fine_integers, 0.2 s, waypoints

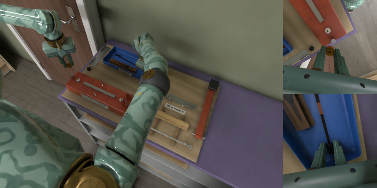R 653 -95 29, 16 -3 -99, 97 -15 17, 18. L 422 191 164, 0 -1 -100, -70 72 0, 20. Base. Camera 101 -322 739, 48 23 -85, 44 -90 1
65316,-9502,2910,22838,19542,1584,1800,42226,19144,16405,11810,-29039,57,1964,0,0,0

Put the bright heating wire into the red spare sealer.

65276,-9619,4986,22886,19487,1644,1800,42211,19135,16418,11810,-29040,56,0,5,13,1
